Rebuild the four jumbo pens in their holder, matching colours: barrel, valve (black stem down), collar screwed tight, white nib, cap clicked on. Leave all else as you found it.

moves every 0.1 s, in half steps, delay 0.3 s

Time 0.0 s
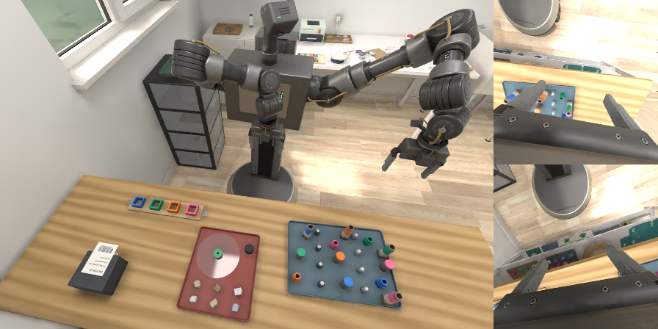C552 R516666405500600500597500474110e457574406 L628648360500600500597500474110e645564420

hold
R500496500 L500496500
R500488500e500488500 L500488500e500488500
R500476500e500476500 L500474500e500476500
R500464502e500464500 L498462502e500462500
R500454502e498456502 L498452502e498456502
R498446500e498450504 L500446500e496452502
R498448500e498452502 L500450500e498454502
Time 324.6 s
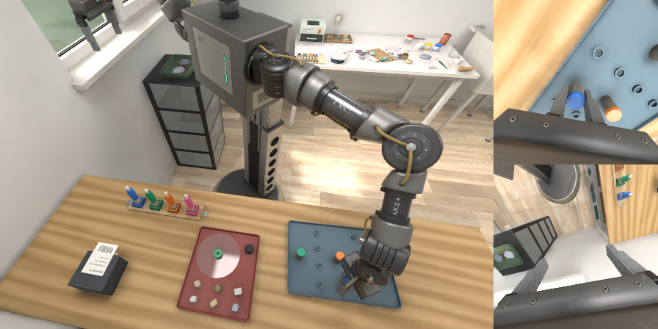C552 R382574445494600507477505403110e389501505 L578697288500600500468500595029e588584333

L416466531
L395478537
L385484541
L384486543
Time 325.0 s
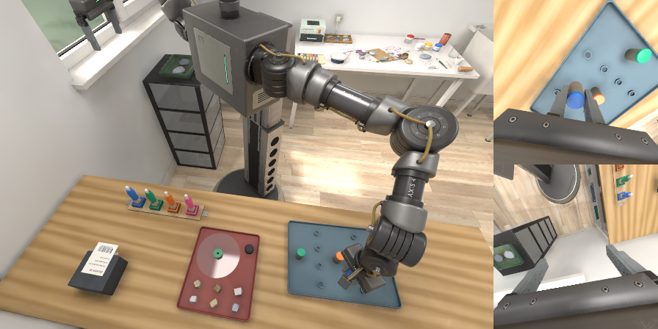C552 R382574445494600507477505403110e389501505 L571684290500600499468501595029e592581338

L386486546
L386486544
L384486543
L386488544
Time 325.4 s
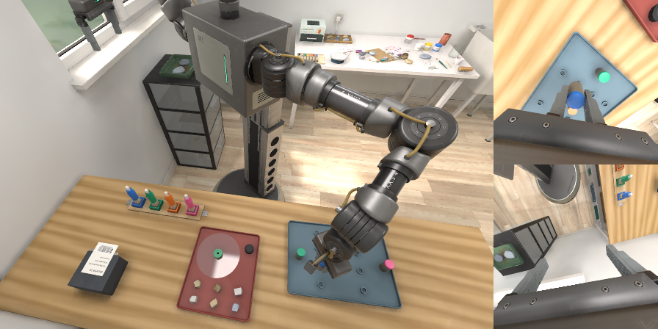C552 R382574445494600507477505403110e389501505 L549680299500600499468501595029e588582333

L386486544
L386486544
L384486543e410510442
L386488544e398504442
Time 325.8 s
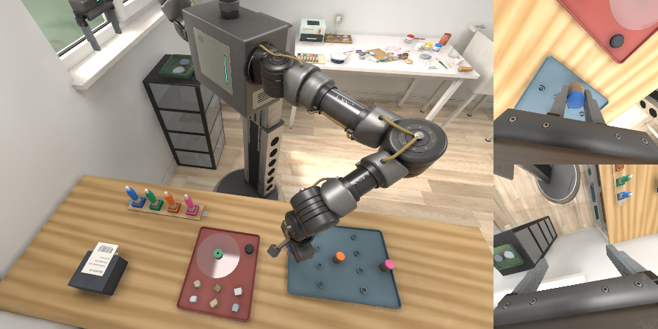C552 R382574445494600507477505403110e389501505 L526678308500600499468501595029e577584324

L384486543
L386486544e379498452
L384486545e368482457
Re498500500 L386486544e363466467
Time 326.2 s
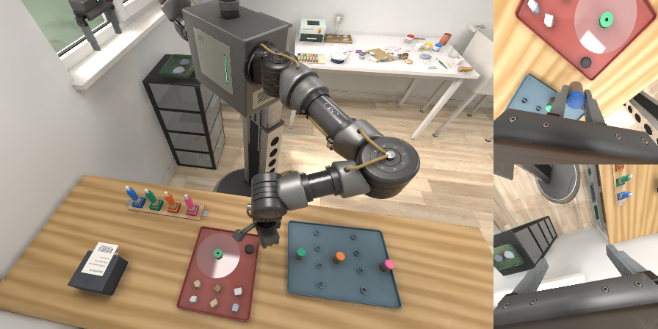C552 R382574445494600507477505403110e389501505 L504675317500600500468500595029e557585313

L387486542e360458478
L389486542e362460489
L388484544e363472501
L386484544e372484508
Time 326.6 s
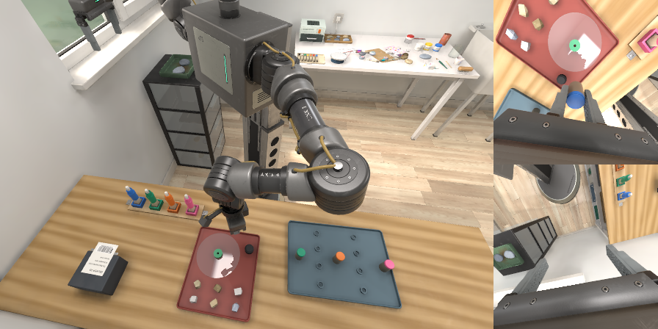C552 R382574445494600507477505403110e389501505 L481672326500600500468500595029e529580306

L386488544e373490518
L384486543
L384486543
L386488546
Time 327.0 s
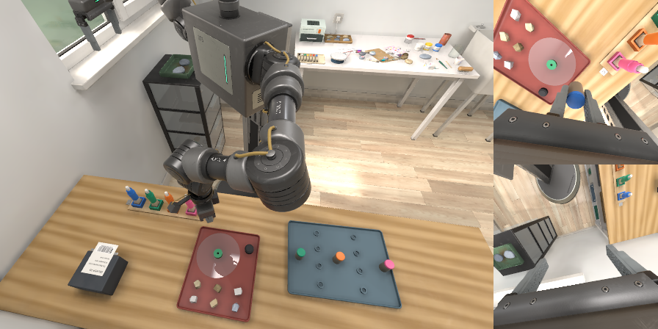C552 R382574445494600507477505403110e389501505 L459670335500600500468500595029e503576308

L386488544e388474550
L386490544e391472556
L387490542e396480563
L386492544
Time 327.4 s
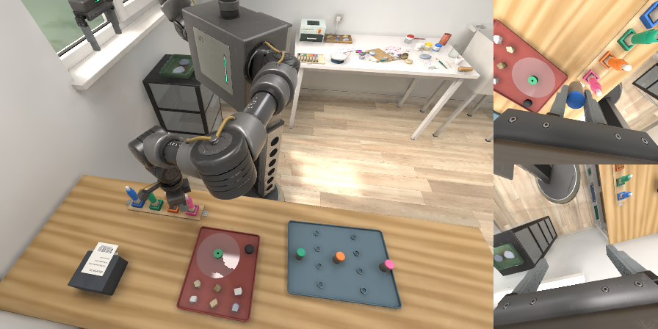C552 R382574445494600507477505403110e389501505 L436667344500600500468500595029e480573316

L387492542
L386490544
L388492544
L388492544
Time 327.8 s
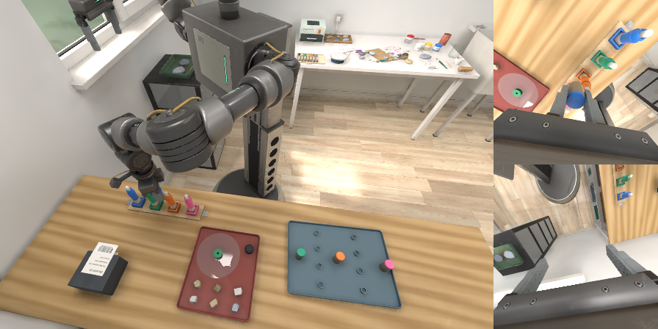C552 R382574445494600507477505403110e390501505 L413665353500600500468500595029e460571330

L399498539
L416504533
L443516520
L469520509
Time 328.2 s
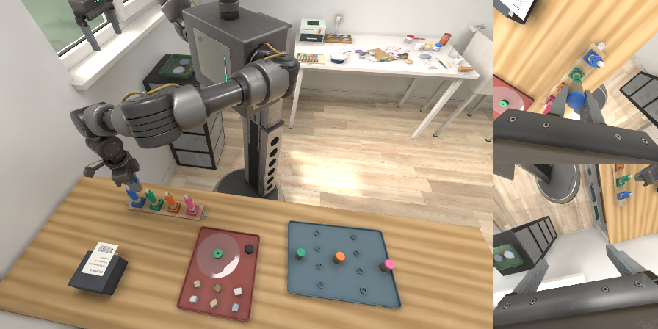C552 R382574445494600507477505403110e390501505 L391664362500600500468500595029e443573348

L488520501
L498514500
hold
hold
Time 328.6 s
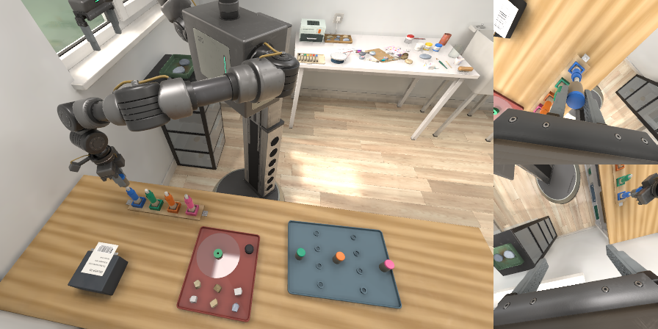C552 R382574446494600506477505403110e390501505 L380667366500600500468500595029e437577357

hold
L500512500
L500528500
L500540500
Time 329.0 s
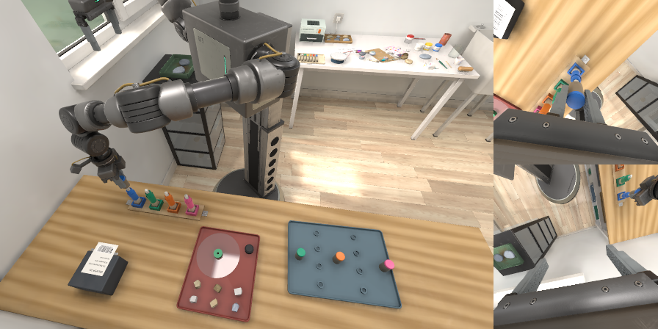C552 R382574445494600507477505403110e390501505 L380668366500600500468500595029e437577357

L500542498
L500540498
L500534500
L500524502
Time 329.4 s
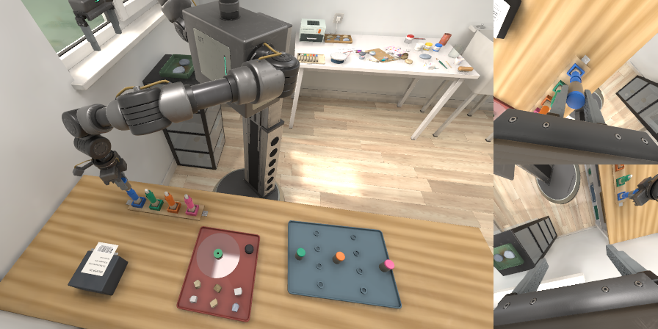C552 R382574445494600507477505403110e390501505 L380674366500600500468500595029e437582358

L500514500
hold
hold
hold
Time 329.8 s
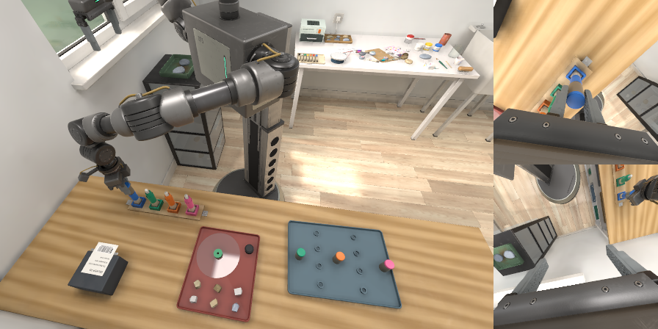C552 R382574445494600506477505403110e390501505 L380679366500600500468500595029e436585359

L500510500
L500516500
L500522500
L500526500
L502528500
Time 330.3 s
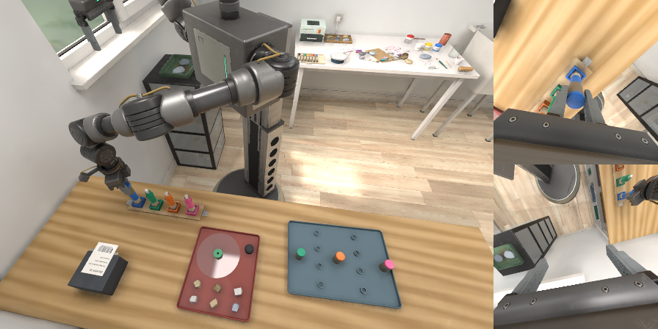C552 R382574445494600506477505403110e389501505 L380679366500600500468500595029e436586360

hold
hold
L502516500
L502504500
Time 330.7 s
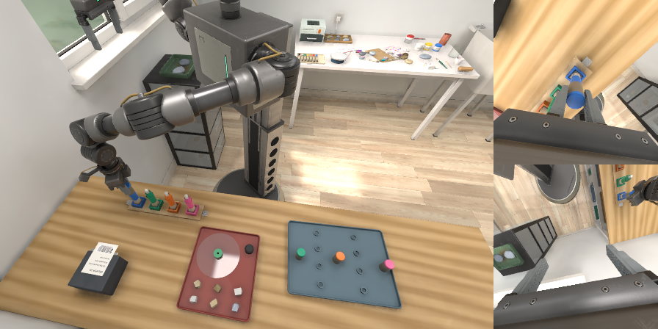C552 R383574446494600506477505403110e389501505 L380680366499600499468500595029e436586360

L502494500
L502486500
L502484500
hold
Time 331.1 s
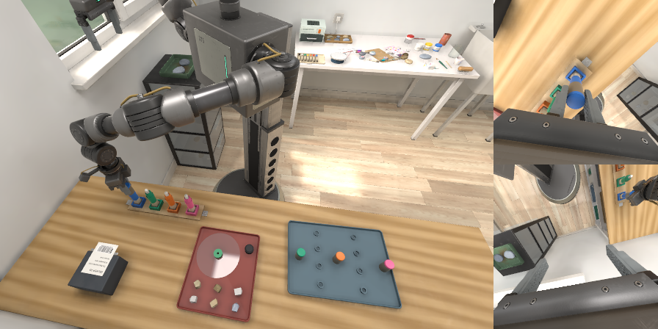C552 R382574445494600506477505403110e390502505 L380680366499600500468500595029e436586359

L502494500
hold
hold
hold
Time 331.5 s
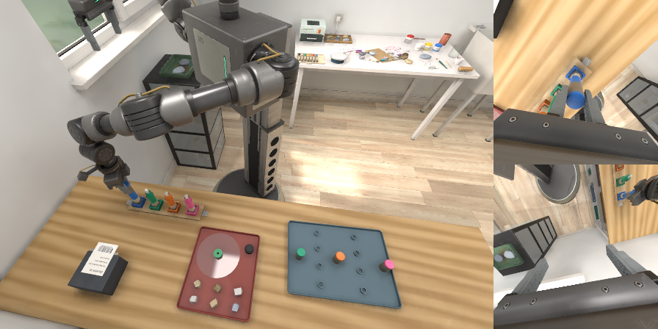C552 R382574445494600506477505403110e390501505 L380678366499600500468500595029e437584359

hold
hold
L502500500
hold
L502500500500500498500
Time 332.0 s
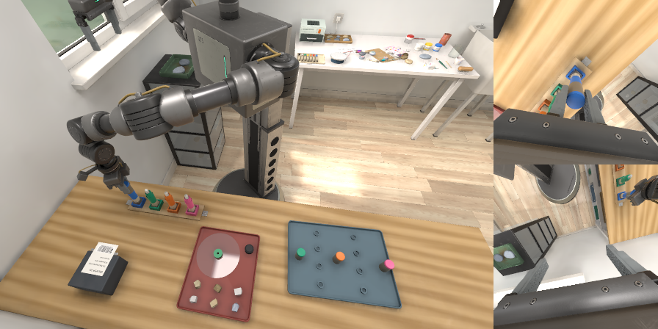C552 R382574445494600506477505403110e390501505 L380678366499600500468500595029e437584359

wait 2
L504508500
L504516500
L504516500
L502510500
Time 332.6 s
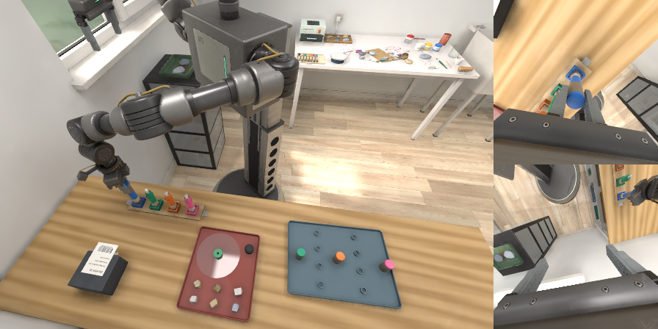C552 R382574445494600507477505403110e390501505 L380678366500600500468500595029e437584359

L502506500
hold
hold
hold
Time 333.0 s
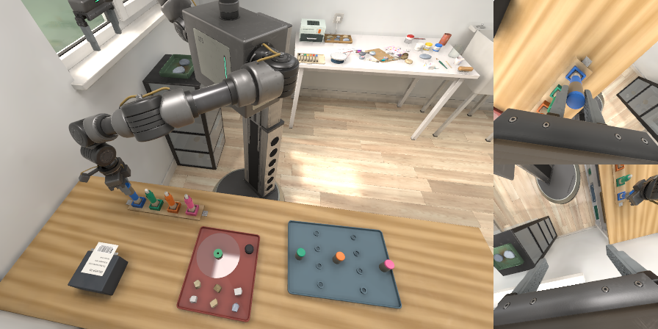C552 R382574445494600506477505403110e389501505 L380680366500600500468500595029e436586359

L502504500500500498515
hold
L502504500
hold
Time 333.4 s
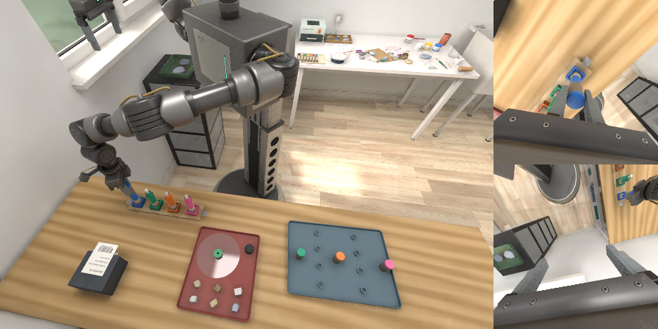C552 R382574445494600506477505403110e389501505 L380680366500600500468500595032e436586359

hold
hold
L500478500
L500456498
L502436498
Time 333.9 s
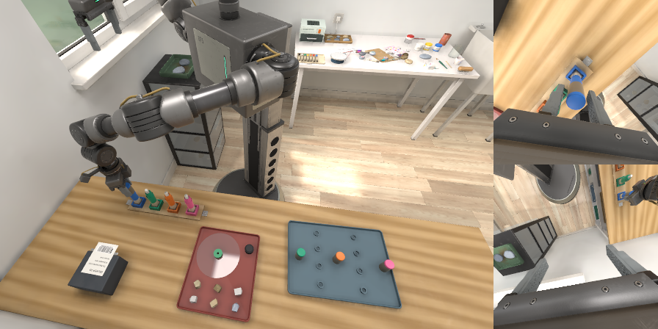C552 R382574445494600506477505403110e390501505 L380680366500600500468500595044e436586360

L512436497
L542450487
L575474476e556464416
L600494467
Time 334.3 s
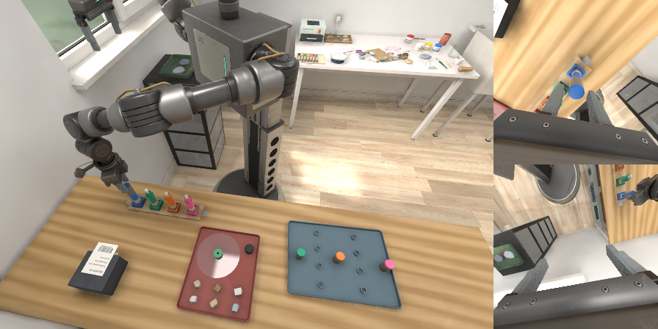C552 R382574445494600507477505403110e390501505 L381670366500600500468500595044e438579357

L611506464502500500500
L615512463
L613512464
L615512465
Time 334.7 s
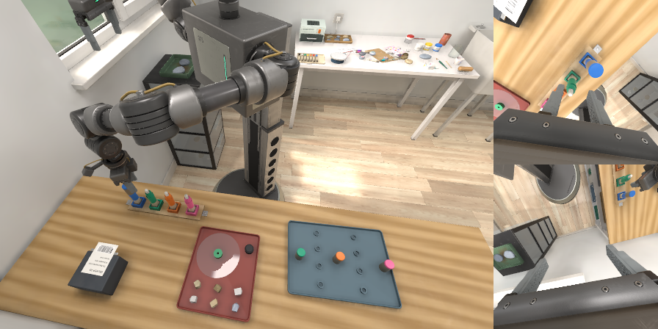C552 R382574445494600507477505403110e389501505 L398667360500600500468500595044e450574339

L613512464
L615512465
L615512465e590500450
L613512464e594500454
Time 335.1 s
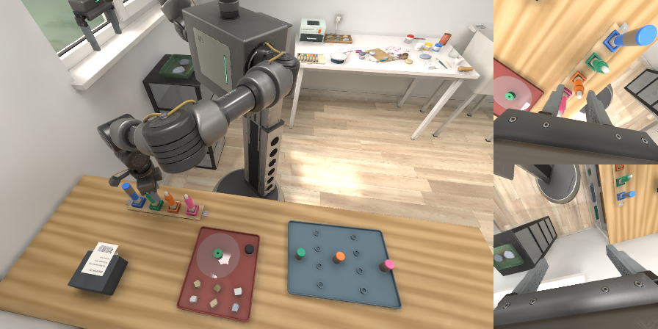C552 R382574445494600506477505403110e389501505 L421669352499600500468500595044e468575323

L611512464e597502459
L611514464
L613518464
L613520464
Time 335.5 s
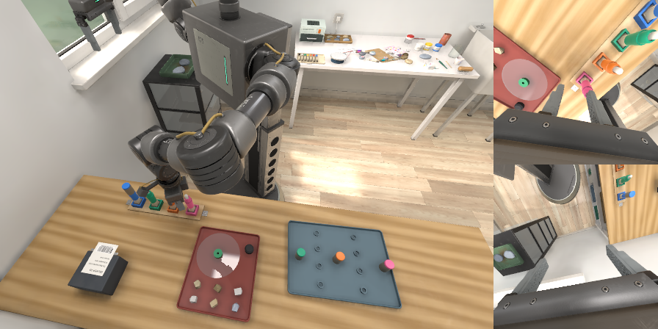C552 R382574445494600506477505403110e389501505 L443672345500600500468500595044e487575313

L613518464
L610518466
L613518464e627512496
L612518466e628512504
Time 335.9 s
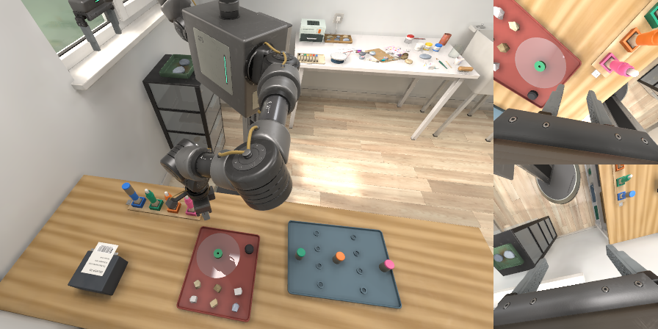C552 R382574445494600507477505403110e389501505 L465675337500600500468500595044e510578307

L613518464e629512512
L613520464e634514523
L613520464e639520538
L611518464e634524547
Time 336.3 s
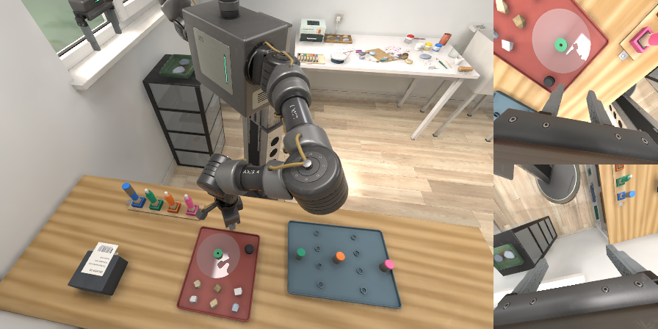C552 R382574445494600507477505403110e389501505 L488679330500600500468500595044e536580307

L613518464e625520556
L611518464e616512561
L611518464
L610520466
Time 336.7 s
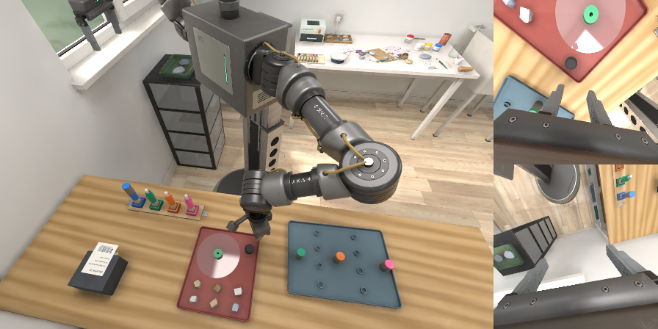C552 R382574445494600507477505403110e389501505 L510683322500600500468500595044e563585315

L608520466
L596520468e562504555
L577524474e544508541
L550526483e522506521
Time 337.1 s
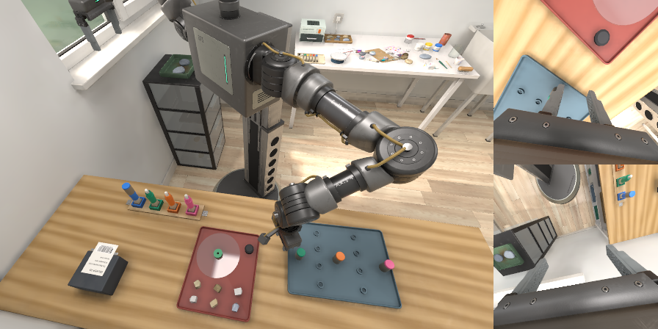C552 R382574445494600506477505403110e389501505 L532687315500600500468500595044e582585328

L525526493e504498502
L508520497e493496493
L500512498e495496493
Le496496496
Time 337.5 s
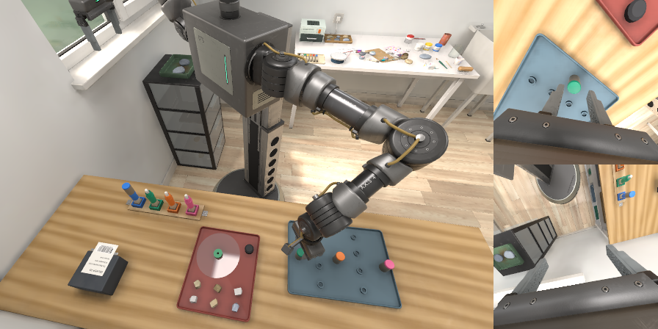C552 R382574445494600506477505403110e389501505 L544692311500600500468500595044e587586333

L500502502
hold
hold
hold
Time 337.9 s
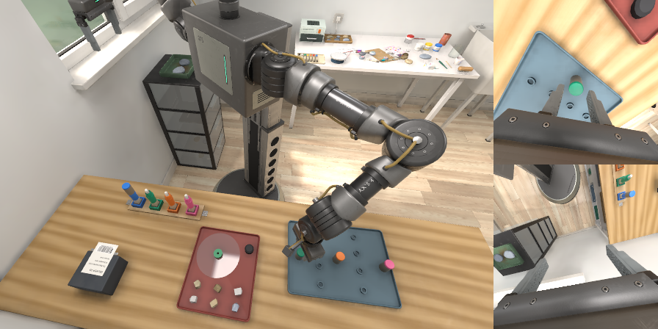C552 R382574445494600507477505403110e389501505 L544694311500600500468500595044e586585332

hold
hold
hold
L498500500
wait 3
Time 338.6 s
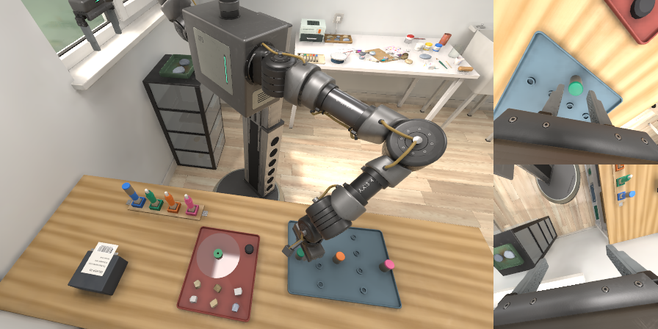C552 R382574445494600507477505403110e389501505 L544694311500600500468500595044e586585332

L502516502
L502534502
L502544502
L498540498
L498528500
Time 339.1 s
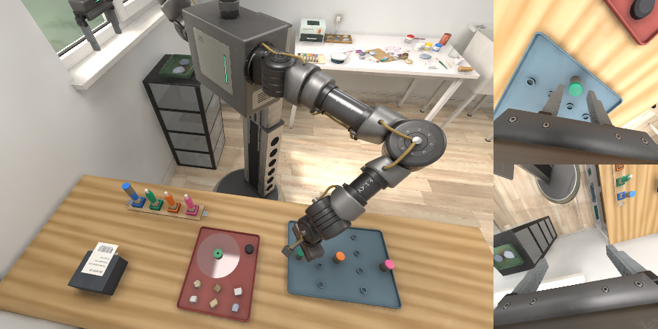C552 R382574445494600506477505403110e389501505 L544696311500600500468500595044e585586330

L500514500
L500504502
hold
L500500502
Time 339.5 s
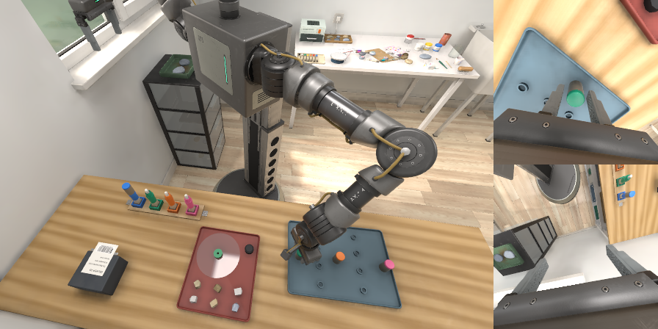C552 R382574445494600507477505403110e389501505 L543703311500600500468500595044e581587327

L500500500500500500460
L500500500500500500460
L500500500500500500460
L500500500500500500466
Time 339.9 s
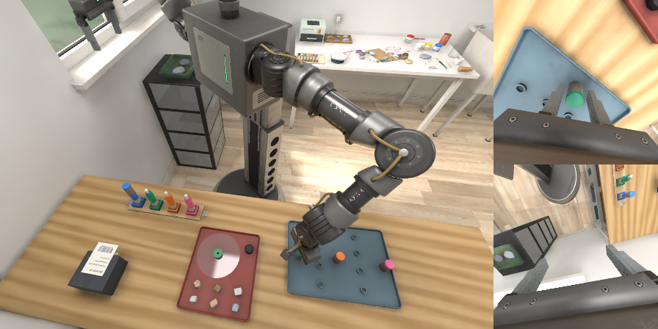C552 R382574445494600506477505403110e389501505 L543703311500600500468500595044e581587327

hold
hold
hold
hold
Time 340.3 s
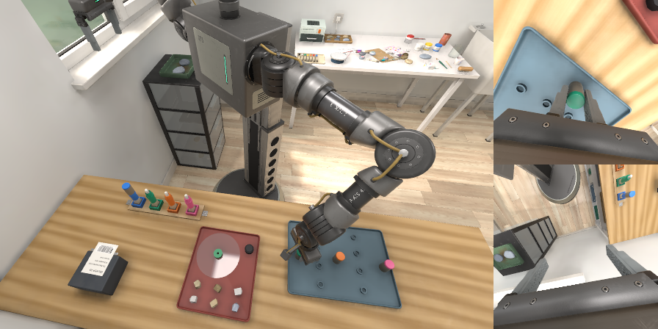C552 R382574445494600507477505403110e389501505 L543703311500600500468500595029e581587327

L500480500
L500456500
L500428500
L498416504
L479422508
L456442515
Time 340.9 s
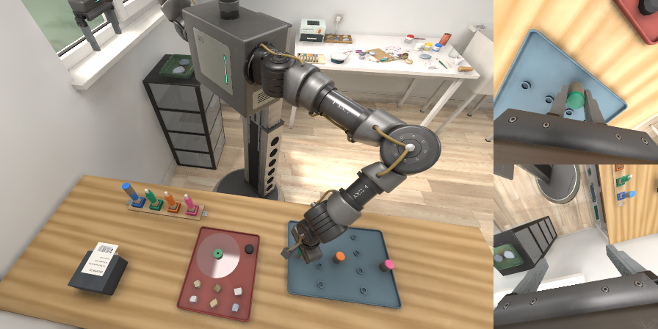C552 R382574445494600507477505403110e389501505 L543696311500600500468500595029e585585331

L425460524
L404472532
L393478536
L391480538
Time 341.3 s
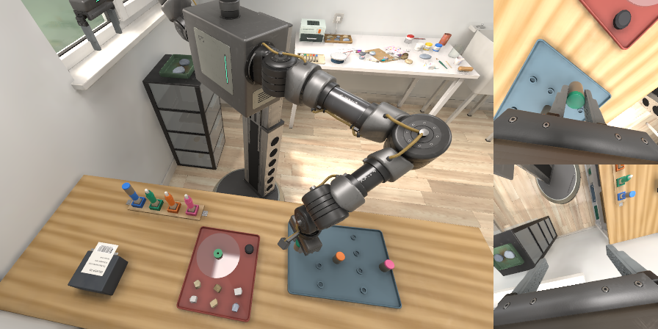C552 R382574445494600506477505403110e389501505 L536683314500600500468500595029e586584331

L391480538
L391480538
L391482538e382498442
L391482538e375490448
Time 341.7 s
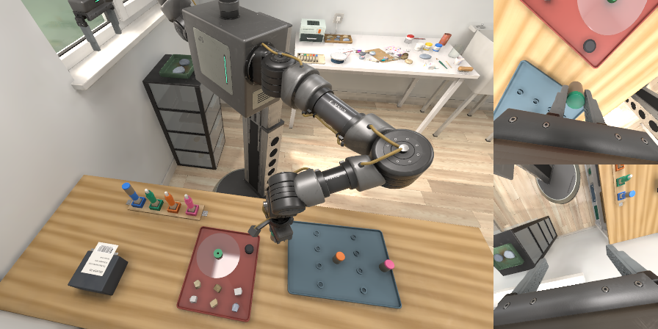C552 R382574445494600507477505403110e389501505 L514679321500600500468500595029e569585319

L389482538
L391480538e365484467
Re500498500 L391480538e360468476
L391480536e363462487
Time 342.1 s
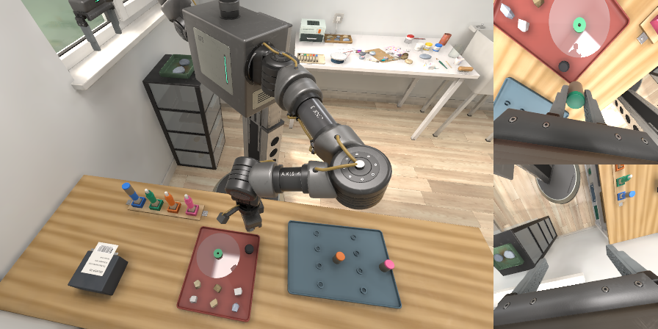C552 R382574445494600507477505403110e389501505 L493675329500600500468500595029e544584309

L391482536
L391480538
L391482538e369468520
L391482538e379462525
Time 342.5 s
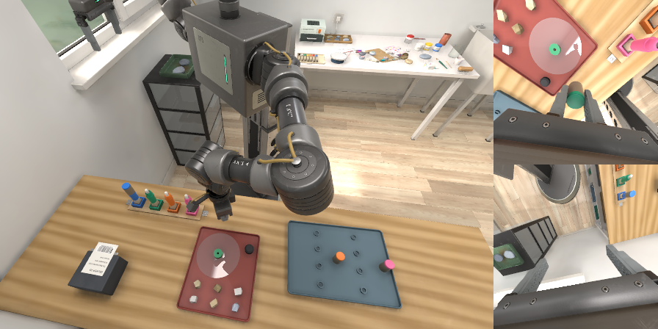C552 R382574445494600507477505403110e389501505 L471671337500600500468500595029e517578306

L391482538e386470532
L391484540
L391486538
L391490536
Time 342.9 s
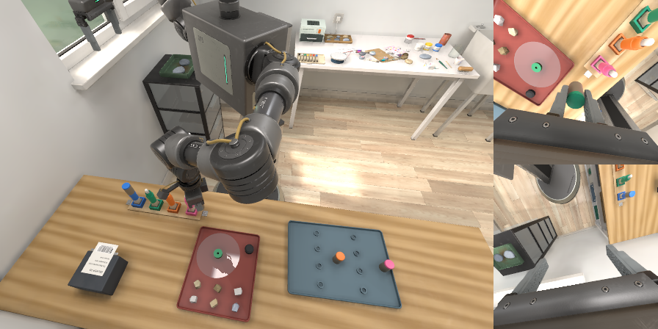C552 R382574445494600507477505403110e389501505 L449668345500600500468500595029e492572311

L391490536
L389490538
L391490538
L393492538
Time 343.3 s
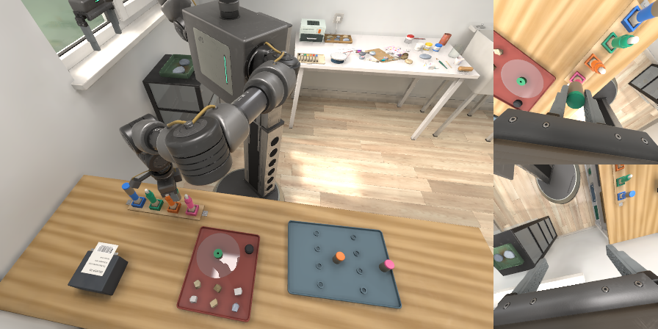C552 R382574445494600507477505403110e389501505 L428665353500600500468500595029e472572320

L406498532
L423504526
L452514517
L475520509e480508520
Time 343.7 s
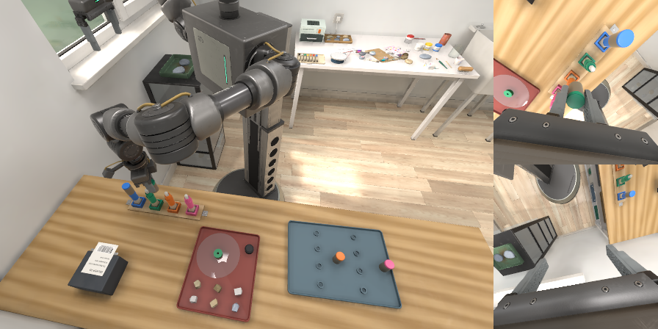C552 R382574445494600507477505403110e389501505 L407664361501600500468500595029e456572333

L492520501
L498510500
hold
L500502500
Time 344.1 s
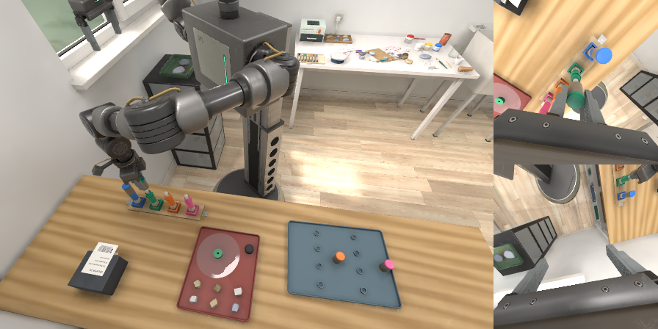C552 R382574445494600507477505403110e389501505 L400667363500600500468500595029e450574339

hold
hold
hold
L502512498
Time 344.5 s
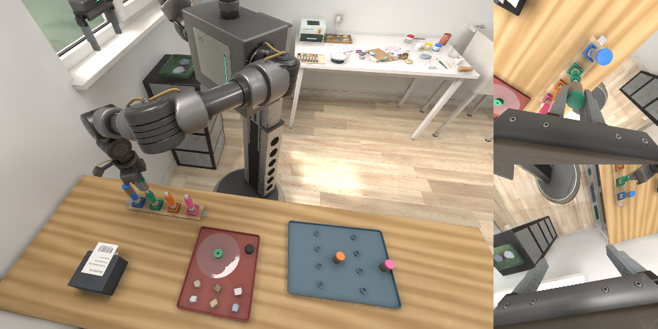C552 R382574445494600507477505403110e389501505 L400668363500600500468500595029e450574339

L500526498
L500540500
L500542500
L500540500
L500532500
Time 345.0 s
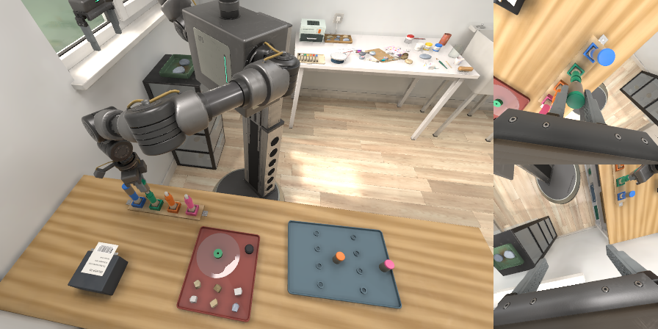C552 R382574445494600506477505403110e389501505 L400671363500600500468500595029e450578339

L500522500
L500512502
L500504500
hold
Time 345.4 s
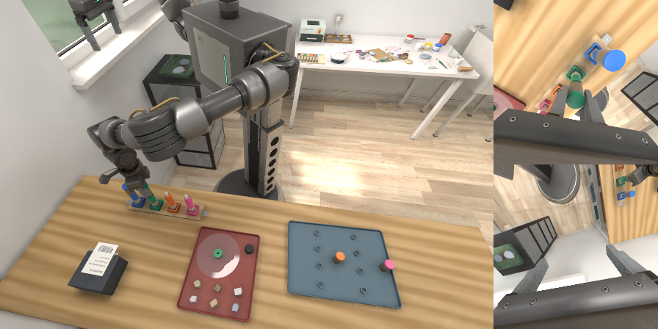C552 R382574445494600507477505403110e389501505 L400679363500600500468500595029e449582340

hold
L500510500
L500516500
L500522500
L500528500
